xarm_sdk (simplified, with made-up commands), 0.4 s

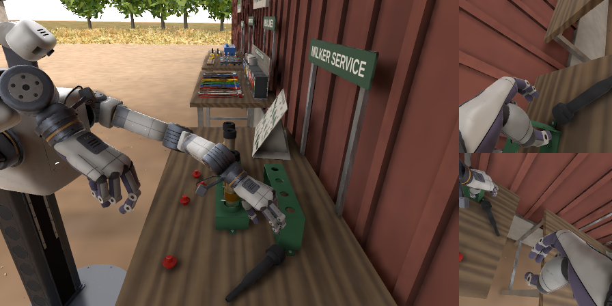R 504 -305 334, -1 -1 -100, 100 0 -1, 24, tips 15 27 124, 24 66 125, 6 67 125, -10 40 66, -21 39 59. L 763 -40 126, 37 12 -92, -80 54 -25, 66, tips 15 -7 125, 23 -87 125, 6 -87 125, -10 -40 66, -22 -39 59. Base. Camera 797 -680 641, -20 88 -43, 97 22 1
right.set_servo_cartesian([503.6, -305.0, 334.4, -179.4, 0.5, 90.2])
right.set_gripper_position(216)
right.move_thumb(14.9, 27.1, 124.5)
right.move_index(24.1, 66.3, 125.0)
right.move_middle(6.2, 66.6, 124.9)
right.move_ring(-9.5, 40.4, 65.8)
right.move_little(-21.1, 39.1, 59.3)
left.set_servo_cartesian([762.8, -39.8, 125.8, -164.8, 17.1, -119.4])
left.set_gripper_position(580)
left.move_thumb(15.4, -6.7, 124.6)
left.move_index(23.3, -87.4, 125.4)
left.move_middle(5.9, -87.2, 125.0)
left.move_ring(-9.8, -39.9, 65.9)
left.move_little(-21.5, -39.3, 59.0)
base.move(0.0, 0.0, 0.0)

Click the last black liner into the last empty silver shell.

right.set_servo_cartesian([503.5, -305.1, 334.7, -179.4, 0.4, 90.2])
right.move_thumb(14.4, 26.7, 124.5)
right.move_index(24.1, 67.3, 125.8)
right.move_middle(6.2, 66.7, 124.8)
right.move_ring(-9.6, 40.4, 65.9)
right.move_little(-20.9, 39.1, 59.4)
left.set_servo_cartesian([779.7, -56.1, 73.7, -164.0, 20.5, -119.8])
left.set_gripper_position(581)
left.move_thumb(15.4, -6.3, 123.8)
left.move_index(23.8, -86.9, 125.4)
left.move_middle(5.9, -86.5, 125.0)
left.move_ring(-9.8, -39.8, 65.9)
left.move_little(-21.3, -39.3, 58.8)
